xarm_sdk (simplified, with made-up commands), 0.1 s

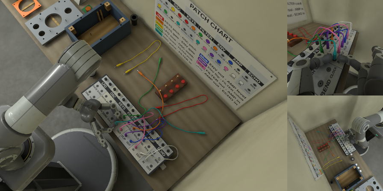R 388 -157 68, 28 -89 -36, -96 -29 -1, 13, tips 0 -19 158, 30 114 165, 0 17 160, -30 112 167. Base. Camera 311 -425 1184, 23 22 -95, 66 -75 -2
arm.set_servo_cartesian([388.4, -157.2, 68.1, -178.4, -68.7, -74.6])
arm.set_gripper_position(70)
arm.move_thumb(0.0, -19.1, 158.1)
arm.move_index(30.3, 113.8, 165.5)
arm.move_middle(0.0, 16.8, 160.4)
arm.move_ring(-30.3, 112.1, 166.6)
base.move(0.0, 0.0, 0.0)

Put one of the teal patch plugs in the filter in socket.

arm.set_servo_cartesian([388.6, -157.6, 68.6, -178.3, -69.0, -74.6])
arm.set_gripper_position(73)
arm.move_thumb(0.0, -19.1, 157.7)
arm.move_index(30.3, 122.4, 159.2)
arm.move_middle(0.0, 17.0, 160.2)
arm.move_ring(-30.3, 123.4, 158.0)
